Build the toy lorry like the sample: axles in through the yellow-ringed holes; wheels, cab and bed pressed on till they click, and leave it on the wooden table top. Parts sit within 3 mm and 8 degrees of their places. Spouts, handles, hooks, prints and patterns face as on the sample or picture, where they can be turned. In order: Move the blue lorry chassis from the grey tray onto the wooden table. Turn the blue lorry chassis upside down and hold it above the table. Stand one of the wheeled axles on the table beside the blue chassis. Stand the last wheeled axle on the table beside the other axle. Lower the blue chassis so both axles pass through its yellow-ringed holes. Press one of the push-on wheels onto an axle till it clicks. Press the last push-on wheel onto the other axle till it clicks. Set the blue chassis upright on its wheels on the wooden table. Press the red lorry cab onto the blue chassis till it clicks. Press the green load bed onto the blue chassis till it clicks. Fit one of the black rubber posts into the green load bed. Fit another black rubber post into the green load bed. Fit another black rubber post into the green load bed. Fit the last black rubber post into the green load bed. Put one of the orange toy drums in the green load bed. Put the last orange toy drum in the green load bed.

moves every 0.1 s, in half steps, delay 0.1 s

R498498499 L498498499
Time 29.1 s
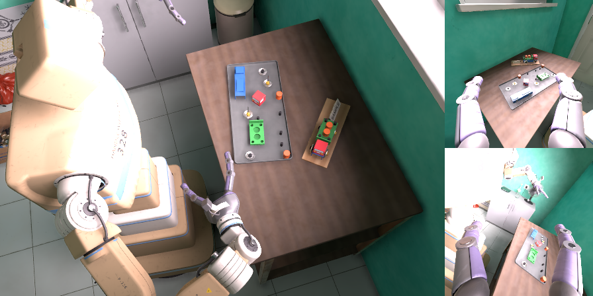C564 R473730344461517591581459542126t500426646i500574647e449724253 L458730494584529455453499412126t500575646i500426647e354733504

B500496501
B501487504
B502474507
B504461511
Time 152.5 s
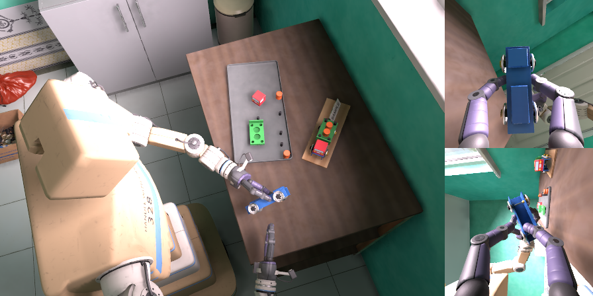C564 R517786320517488598486598515014t500485646i500515646e488747226 L517786345578501438468415459034t500525645i500475646e409771401

R500494508491520545500 L510502524536510510500
R500494508491520545500 L510502524536510508500
R501494510490518543500 L510502520538510507500
R503494510490518543500 L510502520538510509500e537480520
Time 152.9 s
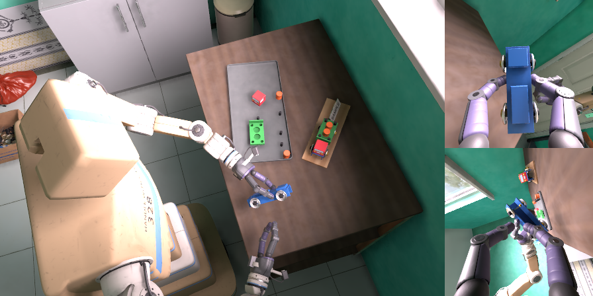C564 R518786321531500595461591513014t500485646i500515646e488743221 L519787349574519436469424442034t500525645i500475646e413768407

R503494510491520545500 L511502522538510509500
R500494508491520545500t500504500i500495500 L508502520536510508500
R501494510491520545500 L510502520538510507500
R501494510489520545500t500504500 L511502522538510509500
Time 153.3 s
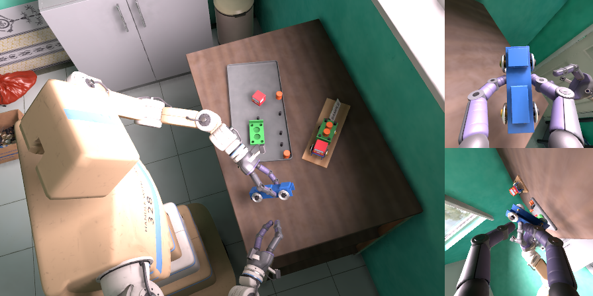C564 R519786323542519589433573515009t500487646i500512647e489738218 L522789353567543439468443424034t500526645i500475646e422762412

R503494510491518545500t500504500i500495500 L511504522538510509500
R505494509491518545500t500504500i500495500 L510504520538510509500
R503494510491518545500t500504500i500495500 L507506517536510510500e548468492
R503494510489520545500t500504500i500495500 L507508515536510510500e545470484
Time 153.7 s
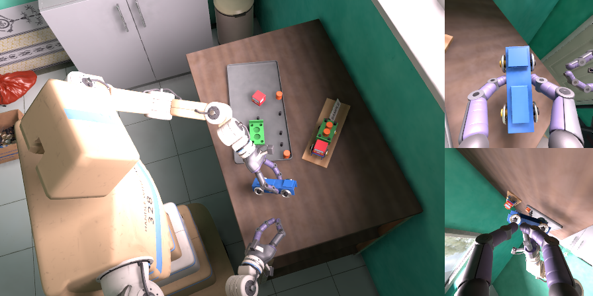C564 R520786324544536582418553521000t500491646i500508647e491735217 L524791357561560448466460415034t500526645i500475646e429757414

R503494510489520545500t500503499i500495498 L505512511538510509500
R504494511491518545500t500510495i500484492 L504518507538510509500
R504494511491518545500t500506498i500491496 L502524506536510508500
R503494510490518543500t500503499i500495498e542456533 L501524502533508507500
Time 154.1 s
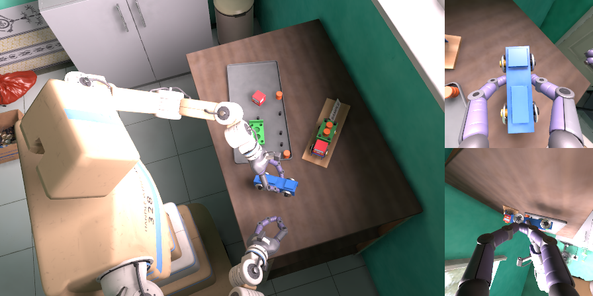C564 R521786326540555574408526530000t500494645i500505646e496729220 L526796360553576462462481410034t500526645i500475646e438751411

R504496507490518543500 L499524502530508508500
R504496505490516536500 L498518501523506506500
R502496506492512528500i500495498 L498512499516504504500
R499498504494506514500 L496506499509502501500
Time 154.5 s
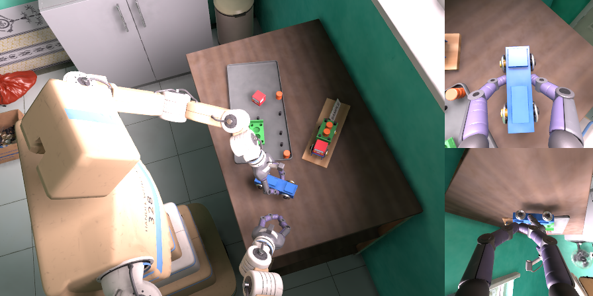C564 R522786327532568566409503540000t500493646i500506647e503722226 L526801360548584475458497410034t500526645i500475646e443746406

R496498501498502507500t500502499
Ri500496498
Rt500502498
hold
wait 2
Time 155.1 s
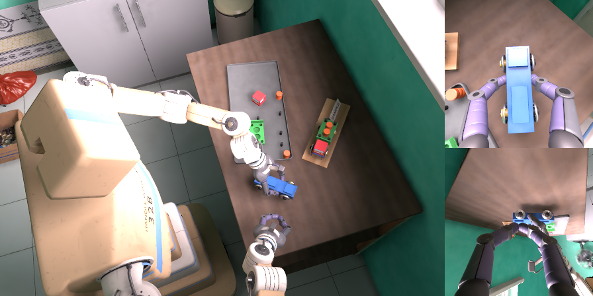C564 R522786327529571564409500542000t500492645i500506646e505720228 L526802360547585476457499410034t500526645i500475646e444746405

hold
hold
hold
hold
hold
L496494501
hold
hold
Rt500502499
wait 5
L496508501
L494520502501500502500
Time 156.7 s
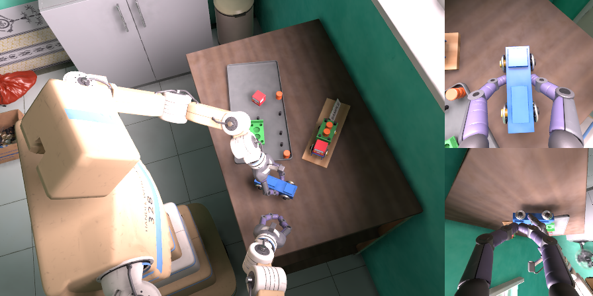C564 R522786327529571564409500542000t500492645i500506646e505720228 L526802360547585476457499410034t500526645i500475646e444746405

L494524500
Ri500497498 L496522499
L496512501
hold
